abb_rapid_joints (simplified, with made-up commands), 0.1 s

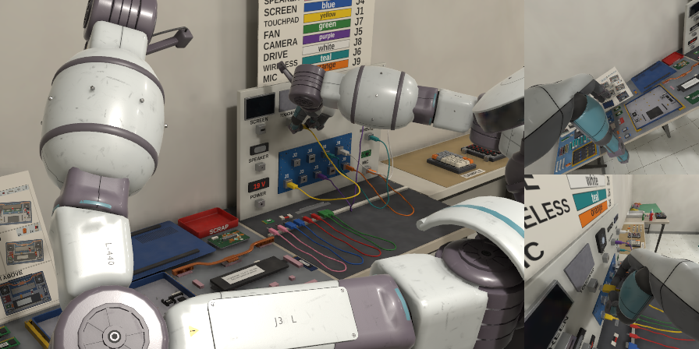R joints 121 34 -84 71 39 -94 137, 1015 -324 244, 57 1 -82, -2 -100 -2, 2, tips 24 43 132, 27 74 135, 9 56 78. L joints 129 77 -55 110 86 -98 30, 609 460 482, 0 0 -100, -100 0 0, 119, tips 21 14 152, 30 -130 154, 6 -130 154. Torso joints 379. Base. Camera -397 959 887, 72 -58 -38, -63 -78 1
T_ROB_R: MoveAbsJ [120.6,33.5,-84.2,71.0,39.5,-93.8,137.0], v10, fine, tool0;
T_ROB_R: g_MoveTo 1.8;
T_ROB_R: Set_thumb [23.7,42.8,131.9];
T_ROB_R: Set_index [26.7,74.1,135.1];
T_ROB_R: Set_middle [8.8,55.9,78.5];
T_ROB_L: MoveAbsJ [129.2,77.3,-55.3,109.8,86.3,-97.9,30.3], v10, fine, tool0;
T_ROB_L: g_MoveTo 119.0;
T_ROB_L: Set_thumb [21.5,13.7,151.9];
T_ROB_L: Set_index [29.9,-129.7,153.6];
T_ROB_L: Set_middle [5.8,-130.2,154.5];
Set_torso [379.0];
Set_base [0.0,0.0,0.0];

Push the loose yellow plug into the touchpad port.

T_ROB_R: MoveAbsJ [120.6,33.6,-84.2,71.0,39.4,-93.8,137.1], v10, fine, tool0;
T_ROB_R: g_MoveTo 0.0;
T_ROB_R: Set_thumb [25.7,53.1,127.3];
T_ROB_R: Set_index [28.4,63.7,129.4];
T_ROB_R: Set_middle [8.9,55.9,78.4];
Set_base [0.2,0.0,0.0];
